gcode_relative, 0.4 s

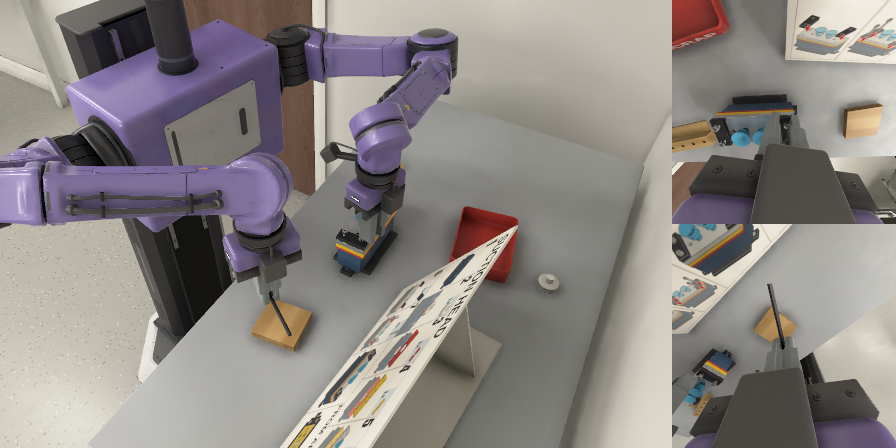R 419 -157 146, -1 0 -100, -37 -93 0, 4. L 440 68 114, 1 0 -100, -4 -100 0, 15. Base. Camera 819 -470 808, -45 53 -72, 75 66 1

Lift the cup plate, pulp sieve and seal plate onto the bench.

T1 G91 G1 X0.0 Y0.0 Z0.0 A0.0 B0.0 C0.0 S0.2
T2 G91 G1 X-25.3 Y26.1 Z-0.5 A0.1 B0.3 C-44.7 S58.8
